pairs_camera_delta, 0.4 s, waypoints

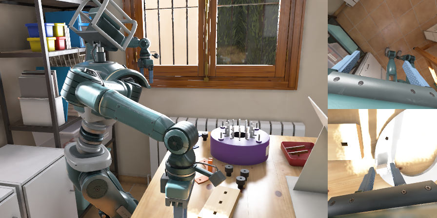R 40 263 660, 1 97 26, -25 25 -94, 39. L -102 -173 1664, 3 96 27, 48 22 -85, 110. Base. Camera 465, -3 -96 -27

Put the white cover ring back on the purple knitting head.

R: position x=+0 y=+9 z=+2 rotation rx=-0.1 ry=+0.0 rz=-0.1 grip=-39 | base forward=+0 left=+0 turn_left=+0.0
